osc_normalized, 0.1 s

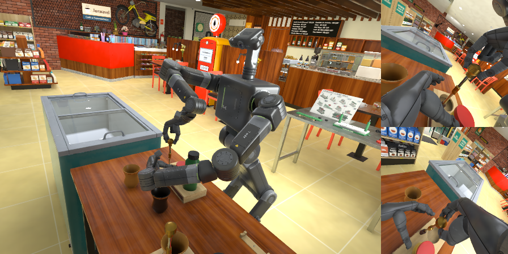R 376 9 232, 2 3 -100, 54 -84 -1, 22, tips 12 28 124, 24 65 126, 6 63 124, -11 41 61, -22 40 55. L 400 28 131, -86 -39 -33, -40 92 -4, 96, tips 15 12 123, 21 -105 124, 4 -106 125, -13 -107 122, -27 -101 104. Base. Camera 705 893 703, -40 -83 -38, -91 39 10

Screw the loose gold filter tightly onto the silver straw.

[-0.003, 0.001, -0.001, 0.000, 0.000, 0.000, 0.63, 0.000, 0.000, 0.000, 0.000, 0.000, 0.000, 0.000, 0.000, 0.000, 0.000, 0.000, 0.000, 0.000, 0.000, 0.000, 0.000, 0.000, 0.000, 0.000, 0.000, 0.000, -1.00, 0.000, 0.000, 0.000, 0.000, 0.000, 0.000, 0.000, 0.000, 0.000, 0.000, 0.000, 0.000, 0.000, 0.000, 0.000, 0.000, 0.000, 0.000]
